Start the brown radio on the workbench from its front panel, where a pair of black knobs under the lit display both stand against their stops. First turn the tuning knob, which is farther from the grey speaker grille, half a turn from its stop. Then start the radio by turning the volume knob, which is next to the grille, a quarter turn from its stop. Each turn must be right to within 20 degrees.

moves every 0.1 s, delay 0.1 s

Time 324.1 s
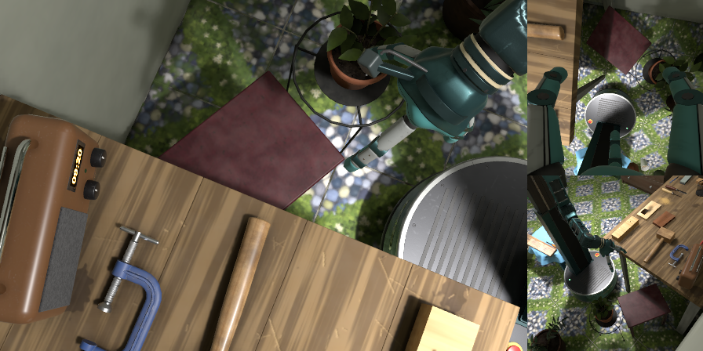C582 R542669292478597499566516573148t500416653i573542653m427542653e618610265

hold
R492500500501499502500t500506500i495497500m505497500
R480499500504497506500t500512500i490494500m510494500
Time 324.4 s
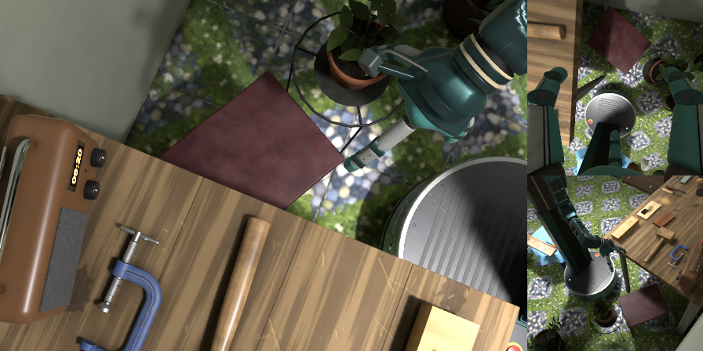C582 R542669292478597499566516574148t500416653i573542653m427542653e618610265

R466499499506495509500i490494500m510494500
R456498497508493512500t500509500i491495500m509495500
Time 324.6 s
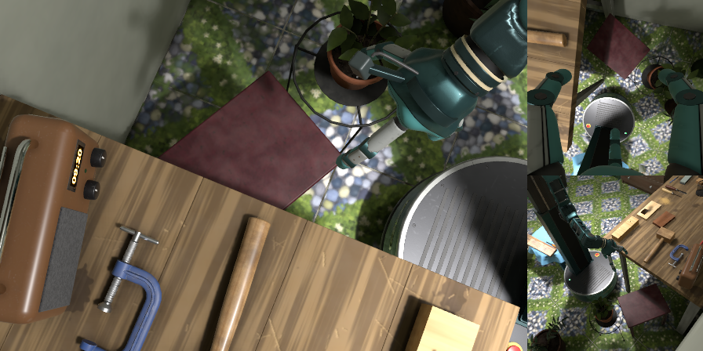C582 R537668292473596502563516576135t500424653i566538653m434538653e617609265

R449497496510493514500t500506500i491495500m509495500
R448495494511493514500t500505500i491495500m509495500
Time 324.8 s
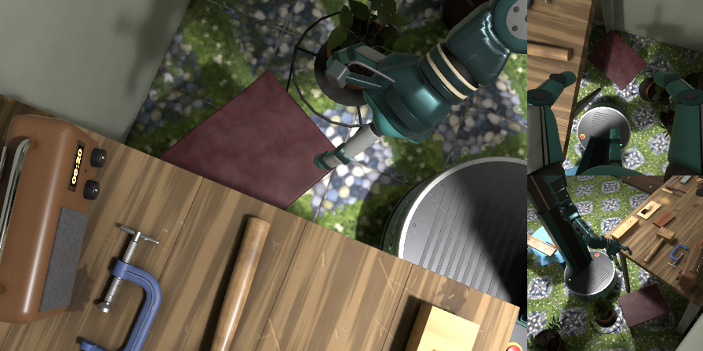C582 R527668292464593506558517580124t500429653i561535653m439535653e614609266

R450494492511494514500t500505500i491495500m509495500
R450492490511494514500t500507500i491495500m509495500
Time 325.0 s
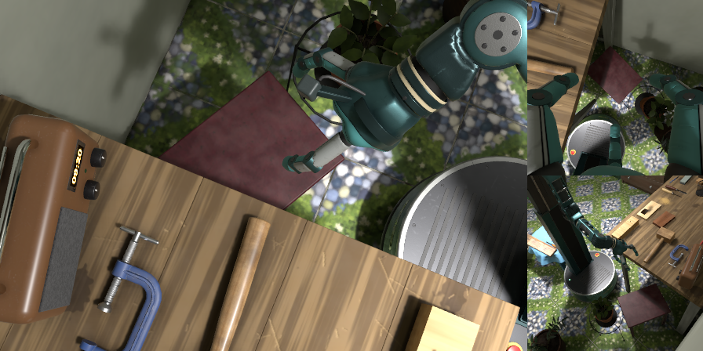C582 R516667291455589511552516584113t500433653i555532653m445532653e609607267

R452491488512494513500t500508500i490495500m510495500
R453489487513494513500t500508500i490494500m510494500
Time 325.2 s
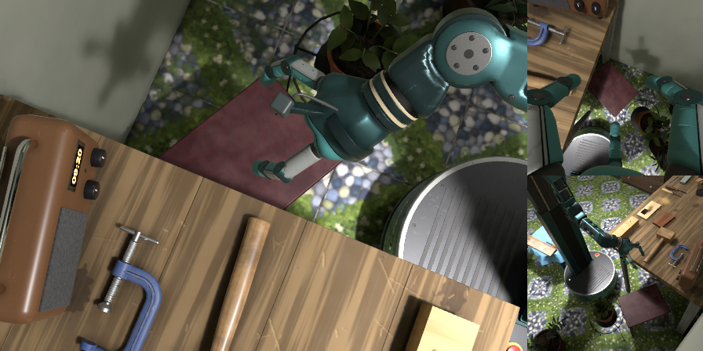C582 R506665288446583516547514587103t500437653i550529653m450529653e605606267

R455489484513495513500t500508500i490494500m510494500
R456488482513495512500t500508500i490494500m510494500
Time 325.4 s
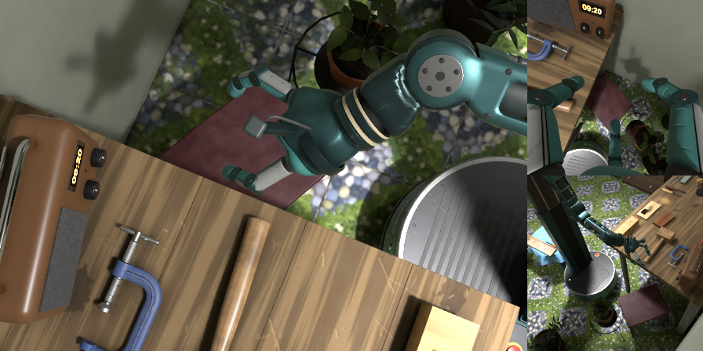C582 R496663286439576521543510590091t500442653i544525653m456525653e600604267

R462488482513496511500t500508500i490494500m510494500
R469488484512496509500t500508500i489494500m511494500
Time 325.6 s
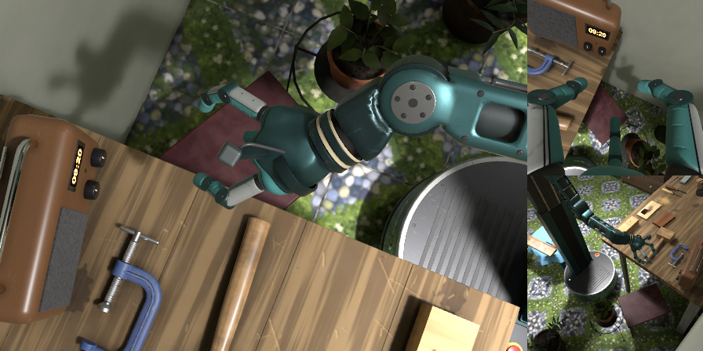C582 R487660282432568526539504592078t500447653i538522653m462522653e595602266

R477491486509497507500t500511500i489494500m511494500
R483492489507498505500t500512500i489493500m511493500
